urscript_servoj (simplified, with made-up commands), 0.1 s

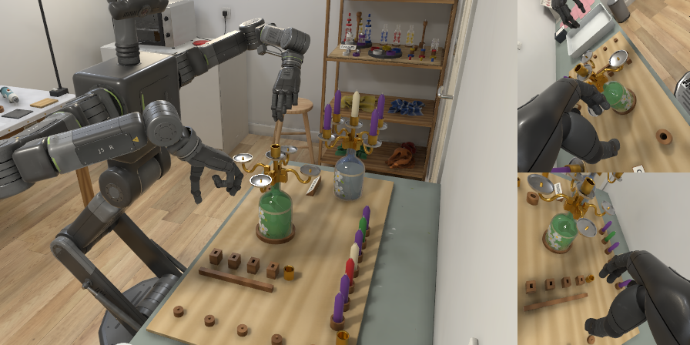R joints 115 79 -99 117 108 -64 -13, 400 -282 1054, 0 0 -100, 64 77 0, 64, tips 15 7 125, 24 86 126, 6 86 126, -10 41 66, -21 39 60. L joints 117 58 -102 107 129 -67 -43, 404 177 1076, 0 0 -100, -6 100 0, 46, tips 15 -16 124, 23 -77 126, 7 -77 125, -10 -40 66, -21 -40 59. Torso joints 286. Base. Camera 805 -1046 1571, -32 82 -48, 93 36 -2
right: servoj([2.0080, 1.3788, -1.7214, 2.0427, 1.8792, -1.1174, -0.2260])
right: rq_move(84)
right: set_thumb([0.015, 0.007, 0.125])
right: set_index([0.024, 0.086, 0.126])
right: set_middle([0.006, 0.086, 0.126])
right: set_ring([-0.010, 0.041, 0.066])
right: set_little([-0.021, 0.039, 0.060])
left: servoj([2.0495, 1.0198, -1.7850, 1.8679, 2.2507, -1.1619, -0.7506])
left: rq_move(134)
left: set_thumb([0.015, -0.016, 0.124])
left: set_index([0.023, -0.077, 0.126])
left: set_middle([0.007, -0.077, 0.125])
left: set_ring([-0.010, -0.040, 0.066])
left: set_little([-0.021, -0.040, 0.059])
set_torso([0.286])
set_base([0.000, 0.000, 0.0000])

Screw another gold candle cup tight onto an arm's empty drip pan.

right: servoj([2.0083, 1.3779, -1.7215, 2.0429, 1.8782, -1.1179, -0.2252])
right: rq_move(83)
right: set_ring([-0.010, 0.041, 0.065])
left: servoj([2.1150, 1.2601, -1.9069, 2.0575, 1.9344, -1.0051, -0.2845])
left: set_thumb([0.015, -0.015, 0.124])
left: set_index([0.023, -0.077, 0.125])
left: set_middle([0.006, -0.078, 0.125])
left: set_ring([-0.010, -0.040, 0.065])
left: set_little([-0.021, -0.039, 0.059])
set_base([0.000, 0.000, -0.0001])
